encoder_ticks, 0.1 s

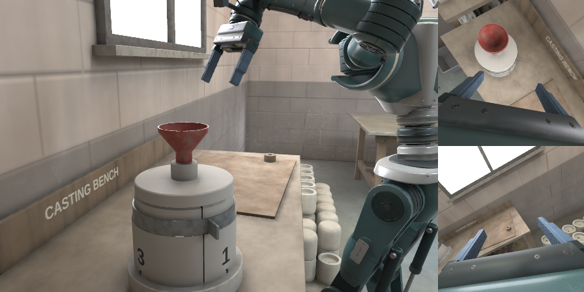R joints -33 28 76 134 -63 76 -26, 278 -388 385, 82 52 -22, 48 -85 -20, 110. L joints 80 131 -57 126 -97 101 76, 161 588 400, 6 45 -89, 99 -12 0, 110. Torso joints 478. Base. Camera -453 1074 434, 76 -60 -23, -62 -79 1
1675,2368,2914,3573,1326,2916,1757,110,2958,3543,1395,3483,949,3193,2918,110,478,0,0,2048

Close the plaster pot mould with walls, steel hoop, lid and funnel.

done
